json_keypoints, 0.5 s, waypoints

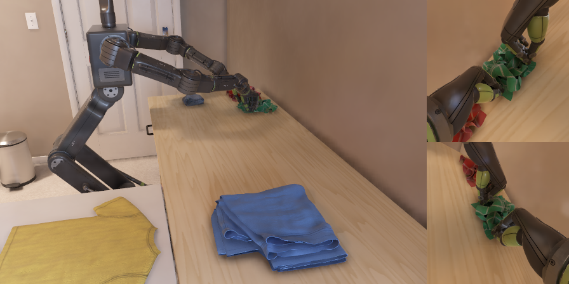R 663 -47 800, 10 12 -99, 67 73 15, 0, tips 14 47 123, 22 50 126, 4 46 125, -12 47 121, -28 49 110. L 658 69 798, 13 -2 -99, -95 27 -13, 0, tips 14 -47 124, 22 -51 126, 4 -48 126, -13 -47 122, -28 -49 109. Base. Camera 131 -1762 1423, 18 89 -41, 98 -21 -2
{"right": {"points": [651.1, -60.7, 918.8, 656.5, -54.0, 798.7, 669.8, -39.4, 801.8], "thumb": [13.9, 47.3, 123.0], "index": [22.3, 50.0, 125.6], "middle": [3.6, 46.4, 125.1], "ring": [-12.5, 46.9, 121.2], "little": [-28.0, 48.7, 109.6]}, "left": {"points": [641.4, 71.0, 917.4, 648.0, 71.5, 797.1, 667.0, 66.1, 799.8], "thumb": [13.7, -47.3, 124.1], "index": [22.0, -50.6, 125.8], "middle": [3.6, -47.6, 125.9], "ring": [-12.7, -46.8, 122.1], "little": [-27.7, -48.9, 109.3]}, "base": [0.0, 0.0, 0.000]}

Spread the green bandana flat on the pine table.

{"right": {"points": [647.9, -62.3, 933.8, 652.5, -56.8, 813.6, 665.9, -42.2, 816.5], "thumb": [13.9, 42.3, 124.0], "index": [21.3, 51.0, 125.6], "middle": [3.6, 50.4, 125.1], "ring": [-12.5, 50.9, 121.2], "little": [-27.0, 52.7, 109.6]}, "left": {"points": [637.4, 70.7, 932.4, 643.3, 71.2, 812.1, 662.9, 65.7, 814.8], "thumb": [14.7, -43.3, 124.0], "index": [21.0, -49.6, 124.8], "middle": [3.6, -50.6, 124.9], "ring": [-12.7, -50.8, 122.1], "little": [-27.7, -52.9, 109.3]}, "base": [-0.1, 0.7, 0.000]}
